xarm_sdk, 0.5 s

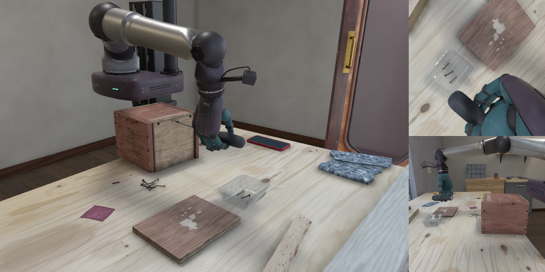R 196 608 153, -74 -7 -66, 67 -2 -74, 22, tips 15 27 124, 20 64 126, 3 65 125, -13 61 121, -28 61 109. Camera 825 1052 422, -73 -60 -32, -64 77 0
arm.set_servo_cartesian([196.0, 607.9, 153.4, -131.8, 3.6, 91.9])
arm.set_gripper_position(199)
arm.move_thumb(14.6, 27.0, 124.1)
arm.move_index(20.3, 64.0, 125.6)
arm.move_middle(3.5, 64.9, 124.7)
arm.move_ring(-12.7, 61.3, 121.2)
arm.move_little(-27.7, 61.0, 109.0)

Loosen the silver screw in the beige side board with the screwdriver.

arm.set_servo_cartesian([197.1, 606.4, 153.1, -107.1, -0.5, 92.9])
arm.set_gripper_position(66)
arm.move_thumb(14.9, 61.9, 110.1)
arm.move_index(19.6, 41.6, 116.5)
arm.move_middle(4.4, 53.8, 119.8)
arm.move_ring(-12.1, 59.3, 120.8)
arm.move_little(-27.5, 61.8, 109.0)
